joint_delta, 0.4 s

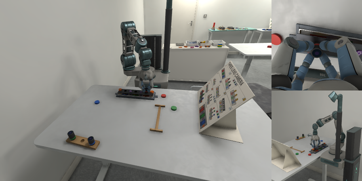R joints 81 -121 6 120 0 54 165, 330 37 67, 0 0 -100, -58 -82 0, 26, tips 0 -22 157, 22 0 157, 0 23 157, -23 0 157. Torso joints 578. Base. Camera 1165 189 568, -82 -23 -52, -23 97 -7

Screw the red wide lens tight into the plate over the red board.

R451538475529500497184510t500495500i505500500m500505500r495500500 B500500500
